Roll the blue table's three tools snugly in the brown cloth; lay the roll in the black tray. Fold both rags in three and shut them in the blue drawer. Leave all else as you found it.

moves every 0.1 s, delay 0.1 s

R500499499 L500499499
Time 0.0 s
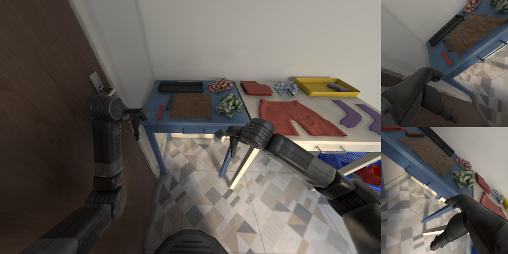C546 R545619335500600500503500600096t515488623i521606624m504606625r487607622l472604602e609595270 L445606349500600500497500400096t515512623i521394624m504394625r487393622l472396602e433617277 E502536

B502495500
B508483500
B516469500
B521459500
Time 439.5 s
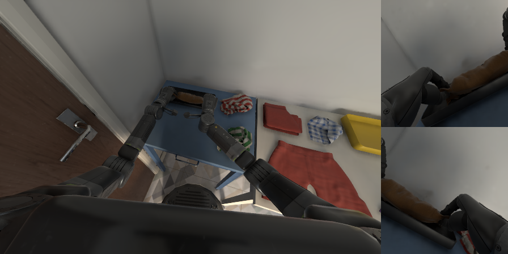C557 R525642387509572569519431570000t514539626i524551626m507552627r490543555l478542550e564620273 L476642400526572564481569430000t515458624i524447626m507448625r490457556l478459551e433622279 E505555

R501499501494500502500 L501499501493500502500
R501499501494500502500 L501499502493500502500
R501499501493500502500 L501499501494500502500
R501499501493500502500 L501499501494500502500
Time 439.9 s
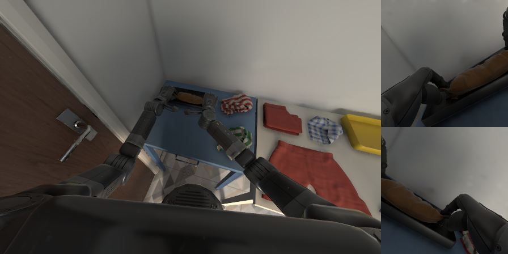C557 R525643387507578562520438576000t514539626i524551626m507552627r490543555l478542550e564619275 L476642400524579557479561424000t515458624i524447626m507448625r490457556l478459551e435621281 E505555

R501500501494500501500 L501499501494500502500
R501499501494500501500 L501499502494500502500
R501500501494501501500 L501500501494500501500
R501499501493500502500 L501500501493500501500
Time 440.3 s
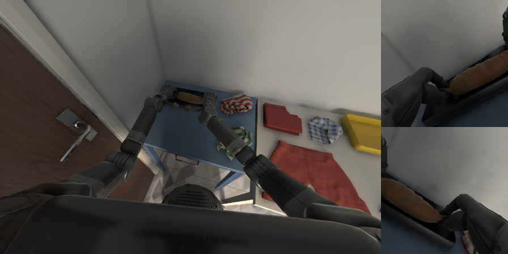C557 R525643388506584555522446581000t514539626i524551626m507552627r490543555l478542550e564617277 L476643401522584550478554419000t515458624i524447626m507448625r490457556l478459551e436619283 E505555

R501500500493500502500 L501500500493500502500
R501499500494500502500 L501499501494500502500e497492510
R500500500494500502500 L501500500494500502500
R501500501494500502500 L500499501494500502500e493491511
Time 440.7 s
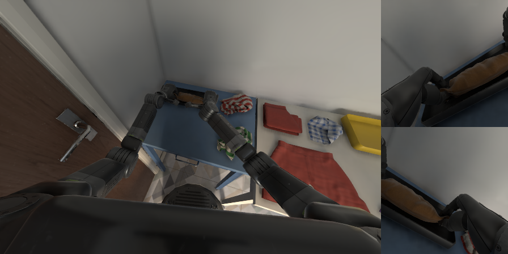C557 R525644388504588547523454586000t514539626i524551626m507552627r490543555l478542550e563616279 L477644401521588542477546415000t515458624i524447626m507448625r490457556l478459551e437617286 E505555

R501500501493500502500 L501500500493500502500
R501500501493500502500 L500500501493500502500e494490512
R500499501494500502500 L501500501494500502500
R501500501494500501500 L500500501494500502500
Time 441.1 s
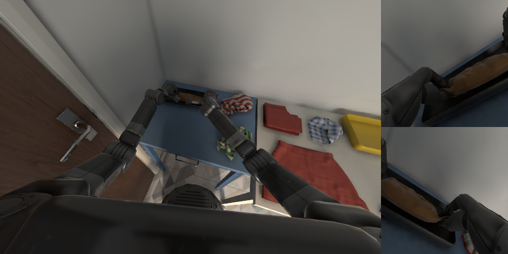C557 R525644388501592539524462589000t514539626i524551626m507552627r490543555l478542550e563614281 L477644401518592534476538411000t515458624i524447626m507448625r490457556l478459551e435614290 E505555

R501501500494500501500 L501500500494500501500e500491510
R502500501494500502500 L501499501493500502500
R501500501494500502500 L501500501494500502500
R501500500495500501500 L501500500495500501500
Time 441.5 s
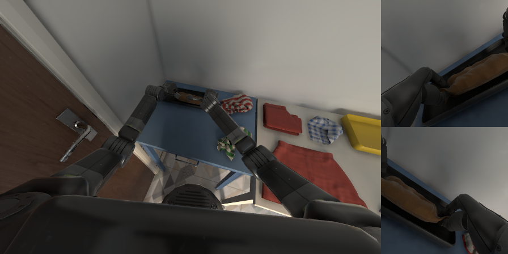C557 R525645389499595531525470592000t514539626i524551626m507552627r490543555l478542550e562612283 L477645402516595526475530408000t515458624i524447626m507448625r490457556l478459551e434611294 E505555

hold
R501499499 L500499499
hold
hold
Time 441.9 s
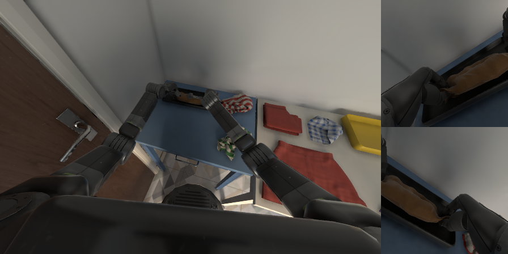C557 R525645389499596527525474593000t514539626i524551626m507552627r490543555l478542550e561611285 L477645402515596522475525407000t515458624i524447626m507448625r490457556l478459551e435609296 E505555

hold
Le508503499
Le514505497
hold
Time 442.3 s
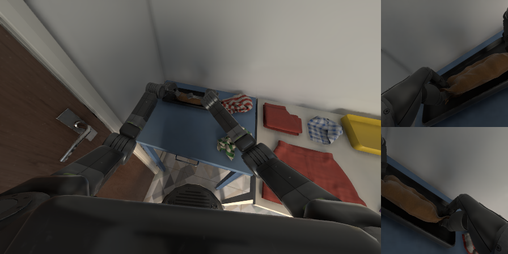C557 R525645389499596527525474593000t514539626i524551626m507552627r490543555l478542550e561611285 L477645402516596522475526407000t515458624i524447626m507448625r490457556l478459551e436609296 E505555

Le509503498
hold
hold
hold
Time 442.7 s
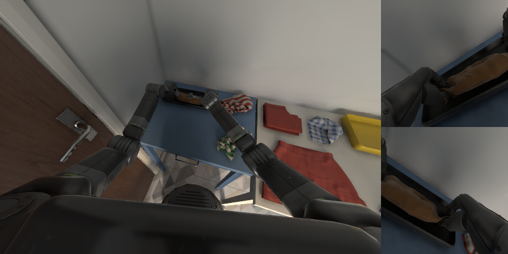C557 R525645389499596527525474593000t514539626i524551626m507552627r490543555l478542550e561611285 L477645402515596522475526407000t515458624i524447626m507448625r490457556l478459551e439611294 E505555

hold
Rt502518494i498492497m499493496r500499502l500499501 L500499500t504471485i496516493m498512492r500500501l500500501
Rt501506497i499501499m499501497r500498506l501499503 Lt501489495i499504497m499502497r500502506l501502505e496497502
Rt501495498i500510500m499508498r500496507l501498507 L500499500501500501500t500506499i501494499m502492500r500502505
Rt500492499i499509499m500509499r500498507l501499505 L500498500t501511501i501493499m504488502r500502507l501502506e493496503
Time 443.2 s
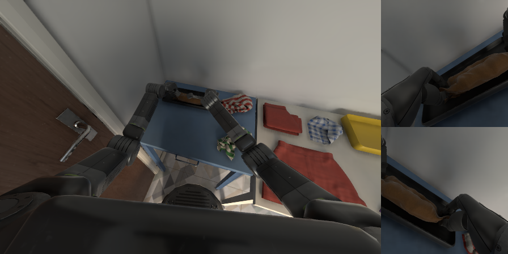C557 R525645389499596527525474593000t515540625i525552626m507553626r490542558l478541552e561611285 L477645402515596522475525407000t514457624i523446626m503451623r490458558l478459552e439611295 E505555

R500498500500500501500t500491500i499509499m500508500 L501498500t500513501i500493499m503489502e495497503
Rt500497501i500502500m500502501r500501503l500500502 Lt500505501i500497500m501497501r500500504l500500503
R501498500t500495500i500504500m500504500 L501498500t500506500i500495500m500495500
R501498499t500494500i500505500m500505500l500500502 Lt500506500i500494501m499495500l500500501
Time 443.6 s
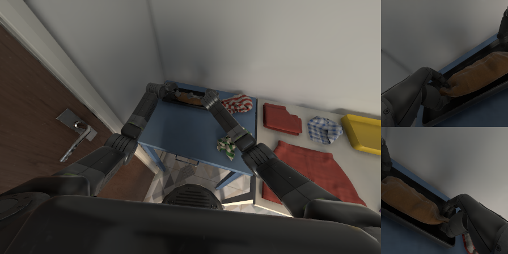C557 R525645389498596527525475593015t515532625i524562625m506562625r490540565l479540557e561611285 L477645402514596523475526407015t515468624i524438625m507438625r490460565l479461559e437610295 E505555

Rt500495500m500505500 Lt500505500
Rl500499501
hold
hold
hold
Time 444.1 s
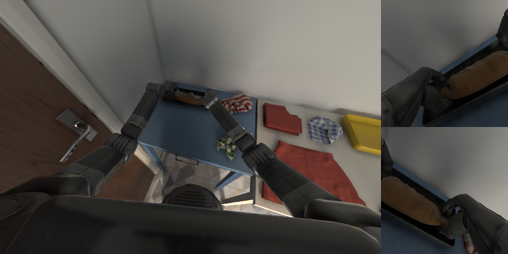C557 R526645389498596527525475593026t515526625i524567625m506567625r490540566l478539560e562611285 L477645403515596523475526407026t515473624i524433626m506433625r490460566l479461559e437610295 E505555

R501498499 L500498499
hold
R501497500t500499500i500501500m500501500 L500497500t500501500i500499500m500499500
R501497500t500498500i500502500m500502500 L500497500t500502500i500498500m500498500
R502497499 L500496500
